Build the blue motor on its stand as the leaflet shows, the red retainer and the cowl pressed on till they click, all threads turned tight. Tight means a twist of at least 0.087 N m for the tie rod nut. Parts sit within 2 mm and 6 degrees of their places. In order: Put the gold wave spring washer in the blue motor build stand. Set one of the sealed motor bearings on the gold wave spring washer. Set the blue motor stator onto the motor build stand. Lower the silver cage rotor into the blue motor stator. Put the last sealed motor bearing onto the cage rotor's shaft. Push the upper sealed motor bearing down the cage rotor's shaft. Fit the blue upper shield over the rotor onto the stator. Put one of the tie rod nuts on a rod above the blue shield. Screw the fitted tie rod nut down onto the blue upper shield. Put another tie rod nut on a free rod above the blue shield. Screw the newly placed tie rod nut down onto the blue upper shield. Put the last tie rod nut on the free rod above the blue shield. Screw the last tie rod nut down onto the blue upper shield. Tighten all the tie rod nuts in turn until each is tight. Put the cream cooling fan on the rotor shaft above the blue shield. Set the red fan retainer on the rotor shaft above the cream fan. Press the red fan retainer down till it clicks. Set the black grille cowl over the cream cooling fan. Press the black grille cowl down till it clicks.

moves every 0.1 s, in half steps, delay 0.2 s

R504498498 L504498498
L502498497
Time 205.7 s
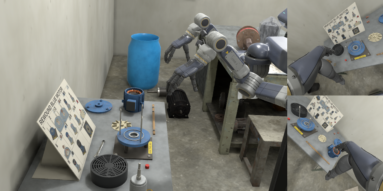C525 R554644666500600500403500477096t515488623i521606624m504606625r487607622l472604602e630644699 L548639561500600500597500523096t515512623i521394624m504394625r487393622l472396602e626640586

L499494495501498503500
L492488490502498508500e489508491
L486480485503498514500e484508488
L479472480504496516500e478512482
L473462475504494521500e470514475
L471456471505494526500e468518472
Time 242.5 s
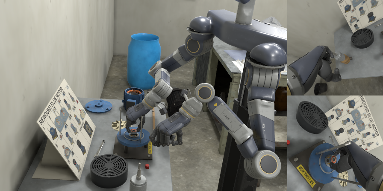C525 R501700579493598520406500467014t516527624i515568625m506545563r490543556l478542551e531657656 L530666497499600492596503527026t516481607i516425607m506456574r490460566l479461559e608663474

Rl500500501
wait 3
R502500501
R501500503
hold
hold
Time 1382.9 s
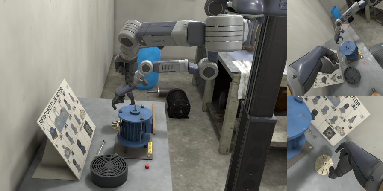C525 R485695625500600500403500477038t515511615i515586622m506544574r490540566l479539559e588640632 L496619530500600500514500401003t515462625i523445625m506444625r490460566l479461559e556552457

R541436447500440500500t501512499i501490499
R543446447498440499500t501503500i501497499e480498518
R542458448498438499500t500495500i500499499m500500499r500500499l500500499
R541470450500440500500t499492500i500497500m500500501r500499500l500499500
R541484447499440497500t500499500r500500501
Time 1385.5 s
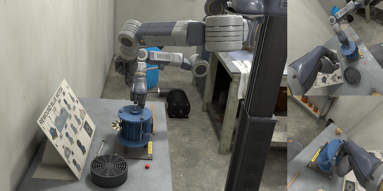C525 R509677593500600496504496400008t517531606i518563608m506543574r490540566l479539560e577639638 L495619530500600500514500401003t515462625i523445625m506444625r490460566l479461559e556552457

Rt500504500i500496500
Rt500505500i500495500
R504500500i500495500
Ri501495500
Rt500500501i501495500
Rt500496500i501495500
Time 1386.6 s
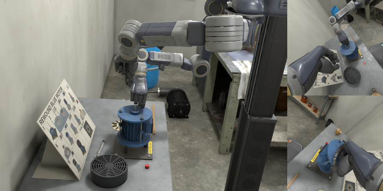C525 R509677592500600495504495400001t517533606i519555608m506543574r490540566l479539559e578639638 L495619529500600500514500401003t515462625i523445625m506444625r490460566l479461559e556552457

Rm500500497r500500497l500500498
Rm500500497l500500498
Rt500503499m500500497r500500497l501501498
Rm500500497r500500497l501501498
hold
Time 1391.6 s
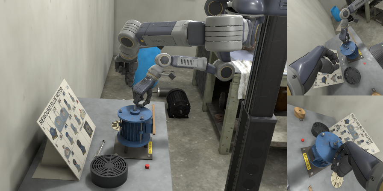C525 R508677593496600497421495438000t517535606i519555608m507545563r490543556l478542551e604638625 L495619530500600500514500401003t515462625i523445625m506444625r490460566l479461559e556552458

hold
hold
hold
hold
hold
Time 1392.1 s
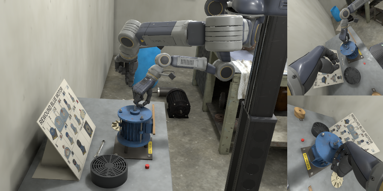C525 R508677593496600497421495438000t517535606i519555608m507545563r490543556l478542551e604638625 L495619530500600500514500401003t515462625i523445625m506444625r490460566l479461559e556552458

hold
hold
hold
hold
hold
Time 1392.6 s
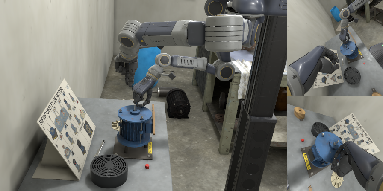C525 R508677593496600497421495438000t517535606i519555608m507545563r490543556l478542551e604638625 L495619530500600500514500401003t515462625i523445625m506444625r490460566l479461559e556552458

hold
hold
hold
hold
hold
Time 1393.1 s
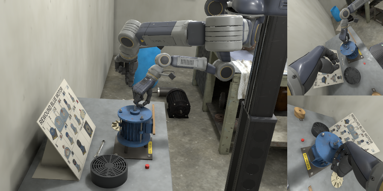C525 R508677593496600497421495438000t517535606i519555608m507545563r490543556l478542551e604638625 L495619530500600500514500401003t515462625i523445625m506444625r490460566l479461559e556552458

hold
hold
hold
hold
hold
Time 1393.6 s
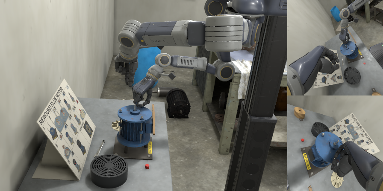C525 R508677593496600497421495438000t517535606i519555608m507545563r490543556l478542551e604638625 L495619530500600500514500401003t515462625i523445625m506444625r490460566l479461559e556552458

hold
hold
hold
hold
hold
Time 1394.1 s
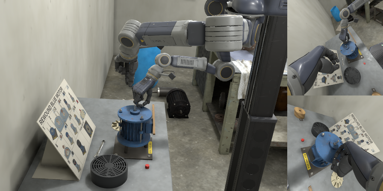C525 R508677593496600497421495438000t517535606i519555608m507545563r490543556l478542551e604638625 L495619530500600500514500401003t515462625i523445625m506444625r490460566l479461559e556552458

hold
hold
hold
hold
hold
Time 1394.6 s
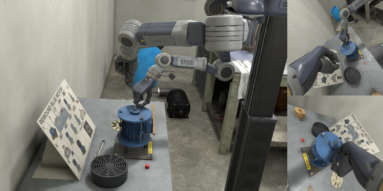C525 R508677593496600497421495438000t517535606i519555608m507545563r490543556l478542551e604638625 L495619530500600500514500401003t515462625i523445625m506444625r490460566l479461559e556552458

hold
hold
hold
hold
hold
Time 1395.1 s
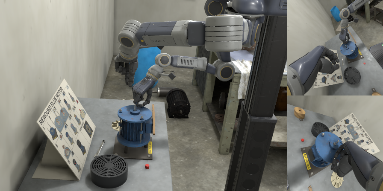C525 R508677593496600497421495438000t517535606i519555608m507545563r490543556l478542551e604638625 L495619530500600500514500401003t515462625i523445625m506444625r490460566l479461559e556552458

hold
hold
hold
hold
hold
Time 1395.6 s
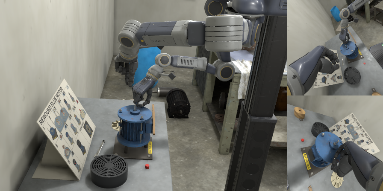C525 R508677593496600497421495438000t518535606i519555608m507545563r490543556l478542551e604638625 L495619530500600500514500401003t515462625i523445625m506444625r490460566l479461559e556552458

hold
hold
hold
hold
hold
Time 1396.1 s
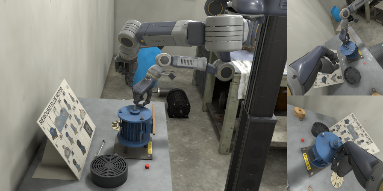C525 R508677593496600497421495438000t518535606i519555608m507545563r490543556l478542551e604638625 L495619530500600500514500401003t515462625i523445625m506444625r490460566l479461559e556552458

hold
hold
hold
Rt500507497i502491494
hold
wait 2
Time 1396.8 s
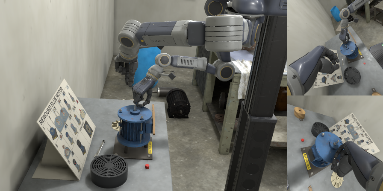C525 R508677593496600497421495438000t517535606i519555608m507545563r490543556l478542551e604638625 L495619530500600500514500401003t515462625i523445625m506444625r490460566l479461559e556552458

hold
hold
hold
hold
hold
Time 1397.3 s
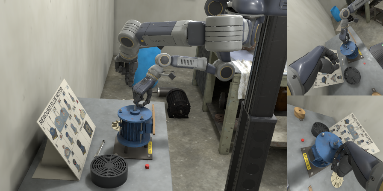C525 R508677593496600497421495438000t517535606i519555608m507545563r490543556l478542551e604638625 L495619530500600500514500401003t515462625i523445625m506444625r490460566l479461559e556552458

hold
hold
hold
hold
hold
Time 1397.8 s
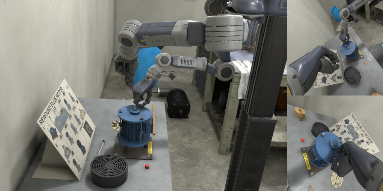C525 R508677593496600497421495438000t517534606i519555608m507545563r490543556l478542551e604638625 L495619530500600500514500401003t515462625i523445625m506444625r490460566l479461559e556552458

hold
hold
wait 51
Rt502507497
hold
hold
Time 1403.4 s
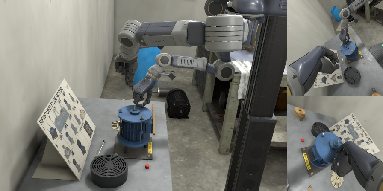C525 R508677593496600497421495438000t517534606i519555608m507545563r490543556l478542551e604638625 L495619530500600500514500401003t515462625i523445625m506444625r490460566l479461559e556552458

hold
hold
hold
hold
hold
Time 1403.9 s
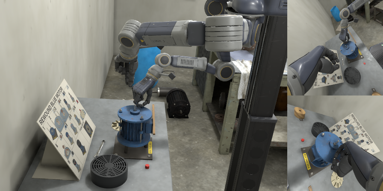C525 R508677593496600497421495438000t517534606i519555608m507545563r490543556l478542551e604638625 L495619530500600500514500401003t515462625i523445625m506444625r490460566l479461559e556552458

hold
hold
hold
hold
hold
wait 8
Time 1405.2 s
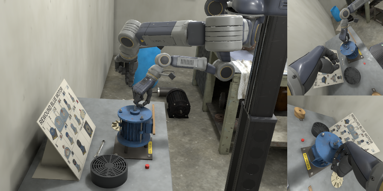C525 R508677593496600497421495438000t517534606i519555608m507545563r490543556l478542551e604638625 L495619530500600500514500401003t515462625i523445625m506444625r490460566l479461559e556552458

hold
hold
hold
hold
hold
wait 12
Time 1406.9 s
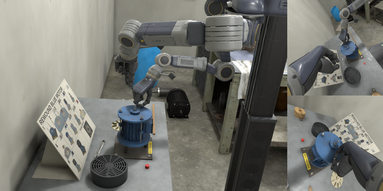C525 R508677593496600497421495438000t517534606i519555608m507545563r490543556l478542551e604638625 L495619530500600500514500401003t515462625i523445625m506444625r490460566l479461559e556552458

hold
hold
hold
hold
hold
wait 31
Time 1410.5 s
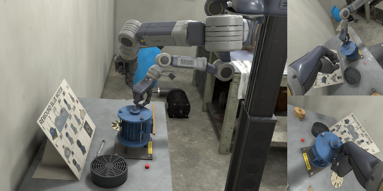C525 R508677593496600497421495438000t517534606i519555608m507545563r490543556l478542551e604638625 L495619530500600500514500401003t515462625i523445625m506444625r490460566l479461559e556552458

hold
hold
hold
hold
hold
hold
hold
hold
hold
hold
Rt501506498
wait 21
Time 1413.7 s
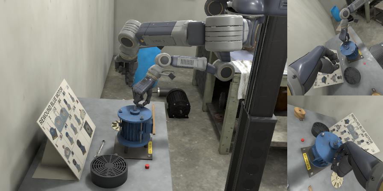C525 R508677593496600497421495438001t517534606i519555608m507545563r490543556l478542551e604638625 L495619530500600500514500401003t515462625i523445625m506444625r490460566l479461559e556552458

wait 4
R504502500t501513494i503486490m500500501r500500501l501499501
R504504500t503520489i505480484
Rt503523486i506478481
Ri506477481m500500499r500500499
R503504499i506477481l500501499
hold
hold
hold
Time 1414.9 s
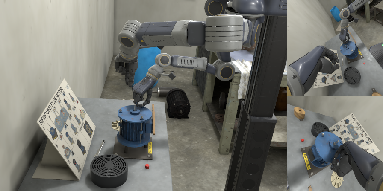C525 R508677593496600497421495438000t518535606i519555608m507545563r490543556l478541551e604638625 L496619530500600500514500401003t515462625i523445625m506444625r490460566l479461559e556552458

hold
R504504500500514500500
R504504500500528500500
R504504500500532500500
R504504500500530500500e518494485
R503504499500518500500
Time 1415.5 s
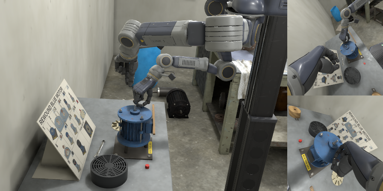C525 R508677593496600497416495447000t517535606i519555608m507545563r490543556l478542551e607638624 L495619530500600500514500401003t515462625i523445625m506444625r490460566l479461559e555552458

hold
R502506501500502500500
hold
hold
hold
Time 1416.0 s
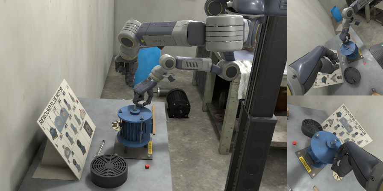C525 R508677593495600498409495459000t516535607i519555609m507544563r490543556l478542551e609637622 L496619530500600500514500401003t515462625i523445625m506444625r490460566l479461559e555552458

hold
R502506501500502500500
R502504501500510500500
R502504501500516500500
R502504501500512500500
R502504501500506500500
hold
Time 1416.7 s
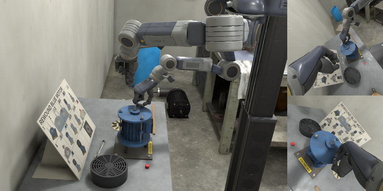C525 R508677593495600498407495463000t515535607i519555609m507544563r490543556l478542551e610637622 L496619530500600500514500401003t515462625i523445625m506444625r490460566l479461559e555552458

hold
hold
hold
R502504501500510500500
R502504501500518500500
R502504501500514500500
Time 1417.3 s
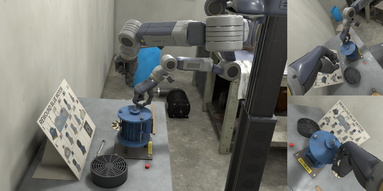C525 R508677593495600498406495467000t515535607i519555609m507544563r490543556l478542551e610637622 L496619530500600500514500401003t515462625i523445625m506444625r490460566l479461559e555552458

hold
Rt508524485i506477480m500501500
hold
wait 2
Rt507523486i506478481
Rt503512494i502488492
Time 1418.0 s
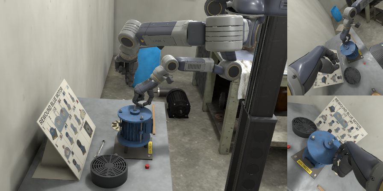C525 R508677593495600499403495476001t515535607i519555609m507545563r490543556l478542551e611636621 L496619530500600500514500401003t515462625i523445625m506444625r490460566l479461559e555552458

R502502501t499500500i500500501
Rt499498500i499502500
Rt499497500i498503500
Rt500495501i499505499
Rt501494500i499508500m500499503r500499502l500499502
Rt502498500i499506500m500498507r500499504l500499503
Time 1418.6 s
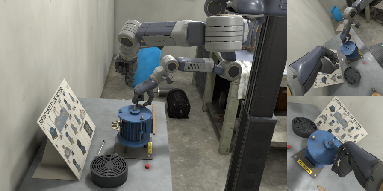C525 R508677593495600499403495476004t514532607i519557609m507545563r490543556l478542551e611636621 L495619530500600500514500401003t515462625i523445625m506444625r490460566l479461559e555552458

R502496504m500498507r500497505l501498506
R501478503500496500500t502502500m500499507r500499506l500499504
R494460499500492500500i500500499m500500505
R468454490501478498500r500500504l500500502
R441458481502464497500
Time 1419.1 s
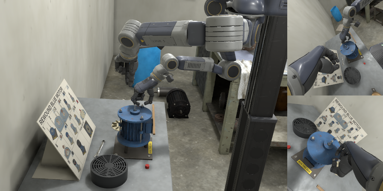C525 R508674593495600499404495474009t517530607i518564608m507543571r490540562l478540556e610636621 L496619530500600500514500401003t515462625i523445625m506444625r490460566l479461559e556552458

R424474471502456497500r500500502
R421494460499454497500l500500501
R434512458499458497500r500500501
R451524461501466498500
R471526474500476500500m500500501l501500501
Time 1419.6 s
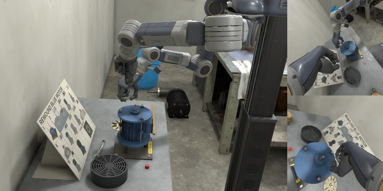C525 R490667585498600500419498442008t517530607i518564608m507543574r490541565l478540558e579639638 L495619530500600500514500401003t515462625i523445625m506444625r490460566l479461559e555552458

R488524486500484500500l501499501
R499518495
R502512501
hold
hold
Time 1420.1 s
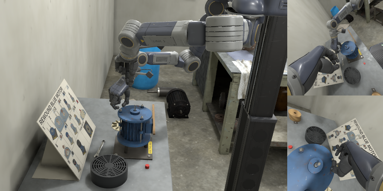C525 R484673580500600501430500429008t517530607i518564608m507543574r490540566l479539559e565635642 L496619529500600500514500401003t515462625i523445625m506444625r490460566l479461559e556552457

hold
hold
R502502501497500501500
R502506501496498502500
R503508502496498502500
R502508501496500502500
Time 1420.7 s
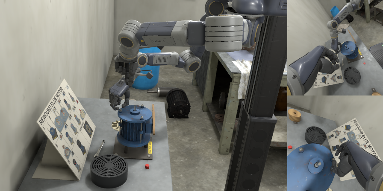C525 R484675580499600499430499429008t517530607i518564608m507543574r490540566l479539559e566636642 L495619530500600500514500401003t515462625i523445625m506444625r490460566l479461559e556552457

R502508501496500502500
R502506501496498502500
R502504501
hold
hold
